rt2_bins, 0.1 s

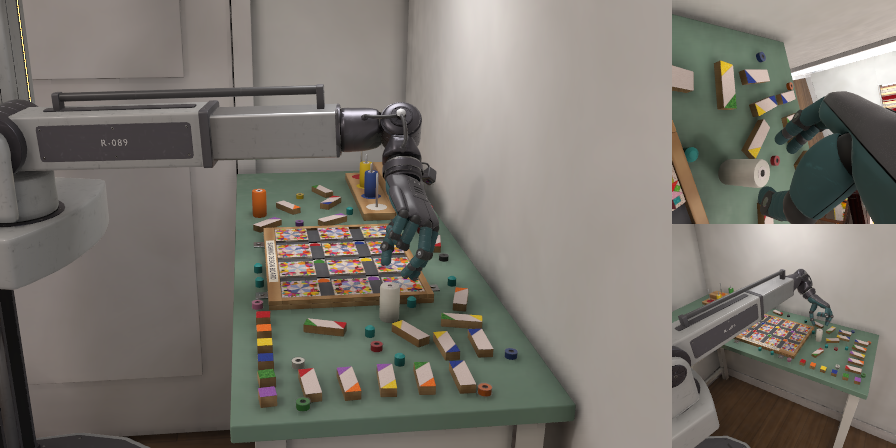R 727 -53 91, -34 -29 -89, 66 -75 0, 46, tips 15 17 122, 24 78 123, 6 78 123, -8 31 78, -18 32 71. Base. Camera 814 -1173 557, -16 93 -34, 99 17 0

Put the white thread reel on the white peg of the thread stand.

0 127 127 128 137 118 128 130 128 128 128 128 128 128 128 128 128 128 128 128 128 128 128 128 128 128
